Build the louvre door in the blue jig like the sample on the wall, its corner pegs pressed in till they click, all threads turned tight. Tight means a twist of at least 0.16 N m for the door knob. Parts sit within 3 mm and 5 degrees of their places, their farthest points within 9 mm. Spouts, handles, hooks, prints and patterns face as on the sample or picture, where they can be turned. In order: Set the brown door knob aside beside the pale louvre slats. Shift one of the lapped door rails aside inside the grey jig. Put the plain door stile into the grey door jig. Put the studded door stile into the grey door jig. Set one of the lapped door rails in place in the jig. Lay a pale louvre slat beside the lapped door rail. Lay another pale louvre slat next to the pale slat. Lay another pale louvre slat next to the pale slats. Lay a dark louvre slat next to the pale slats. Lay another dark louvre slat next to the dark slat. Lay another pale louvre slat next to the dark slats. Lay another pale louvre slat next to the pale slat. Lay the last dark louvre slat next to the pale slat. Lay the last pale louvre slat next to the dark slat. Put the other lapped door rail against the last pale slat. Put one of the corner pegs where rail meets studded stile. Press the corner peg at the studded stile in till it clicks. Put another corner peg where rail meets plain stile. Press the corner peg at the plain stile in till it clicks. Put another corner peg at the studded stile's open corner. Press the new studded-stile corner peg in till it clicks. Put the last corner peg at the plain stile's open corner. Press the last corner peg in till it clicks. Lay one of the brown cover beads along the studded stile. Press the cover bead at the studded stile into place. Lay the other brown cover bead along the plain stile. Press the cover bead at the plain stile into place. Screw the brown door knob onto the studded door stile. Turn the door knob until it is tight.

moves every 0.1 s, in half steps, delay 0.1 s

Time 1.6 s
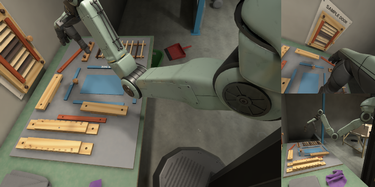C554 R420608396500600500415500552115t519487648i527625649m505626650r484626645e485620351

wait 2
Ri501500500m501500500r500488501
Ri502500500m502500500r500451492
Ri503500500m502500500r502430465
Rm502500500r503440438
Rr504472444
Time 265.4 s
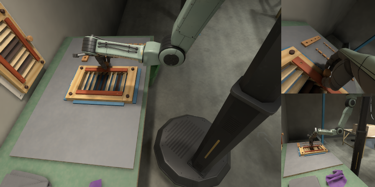C554 R433666429501600502488498599033t519530648i531582650m507582650r487552567e526611379

R500498500500430503500r500497509
R501498501500434503500m501500500r500498508
R501498501500438503500
R501498501500444503500r500500503
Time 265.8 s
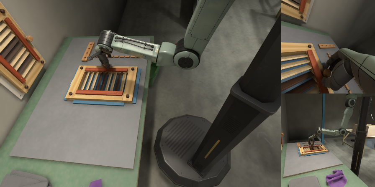C554 R433666429499600502440498580033t519530648i531582650m508582650r487548577e537614378

R500500503500446503500
R500500503501448501500r500500501
R500500503500448500500
R500498503499448501500
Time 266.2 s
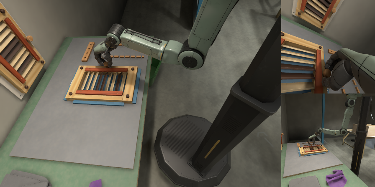C554 R433666429498600502413497550033t519530648i531582650m508582650r487548579e540614380

R501498501499448501500
R500500500500446500500
R499500501500444500500
R500500503500440500500
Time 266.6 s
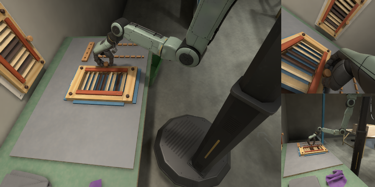C554 R433666429497600501401497511033t519530648i531582650m508582650r487548579e536613384

R500500503500436500500
R500500503499432499500
R500500503499428499500
R500500503499424499500
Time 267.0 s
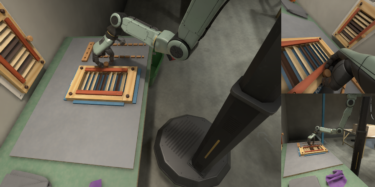C554 R433666429497600499408497462033t519530648i531582650m508582650r487548579e527609394

R500500500499418499500
R500500500499416499500
R499500501499420499500
R499498501500424497500
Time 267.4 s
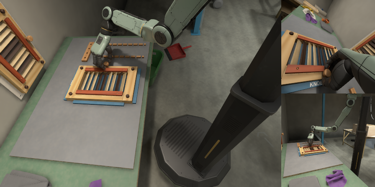C554 R433666429497600497447496415033t519530648i531582650m508582650r487548579e510599407

R500498500501430499500
R500498500501436499500
R500498500500442497500
R500498500500464497500
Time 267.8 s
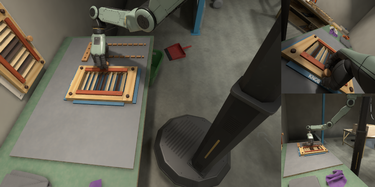C554 R433666429499600497496497400033t519530648i531582650m508582650r487548579e495585414

hold
R501500499500498500500
hold
hold
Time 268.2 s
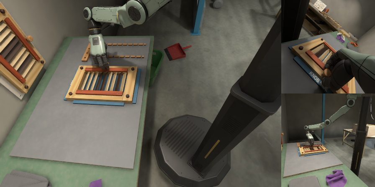C554 R433666429500600497507497400033t519530648i531582650m508582650r487548579e493583415

hold
hold
hold
R500502500
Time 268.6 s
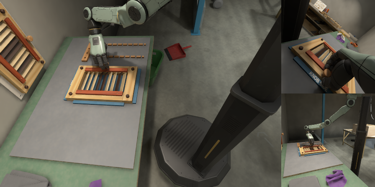C554 R433666429500600497507497400033t519530648i531582650m508582650r487548579e493583415

hold
hold
hold
R499500501500502500500t500503500i500495499m500497500
R499500501500506500500t500504500i500493499m500495500
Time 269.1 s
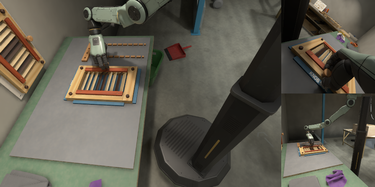C554 R432666429500600497506497400033t519530648i531582650m508582650r487548579e492583415

R500498500500510500500t500504500i500494500m500495500
R503500500500514500500t500504500i500501500m500495500
R501500501500526500500t500499500i500501500m500495500
R500500500500540500500m500498500
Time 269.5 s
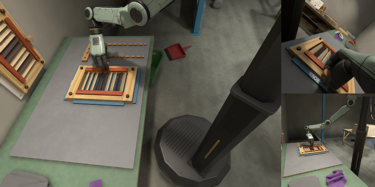C554 R432666429500600497497497400024t519534649i531578650m508577650r487548579e497587414

R501500499500556500500t501505499i499495499m499497498
R503502500500568500500t502512497i499492498m499495497r500500497
R503502500500574500500t502517496i499490498m499493497r500500496
R501500499501578501500
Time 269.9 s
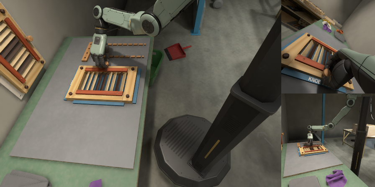C554 R432666429499600497454497411022t519535648i531576650m508575649r487548578e511600406

R501500499501582501500r500500497
R501502499501582501500t503515496r500500497
R501502499501578501500r500500497
R500502497501574501500r500501497
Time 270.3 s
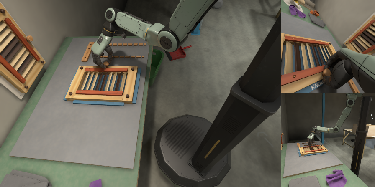C554 R433666429498600499411498454021t518535648i531576650m507574649r487548574e527610393

R500502497501570501500r500501497
R500502497500564500500
R500502497500560500500r500501497
R500500497501558501500
